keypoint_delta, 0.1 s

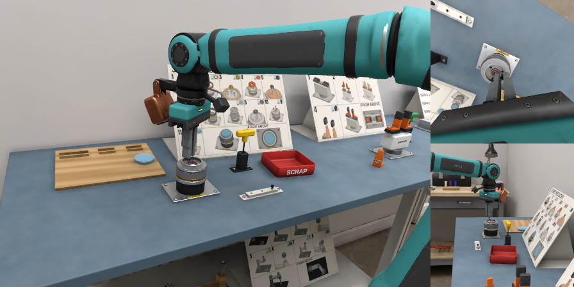R -39 295 676, 0 100 0, -43 0 -90, 7. Camera 1258, 3 37 93, 100 -8 0

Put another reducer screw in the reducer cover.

R500502500497500493503500506
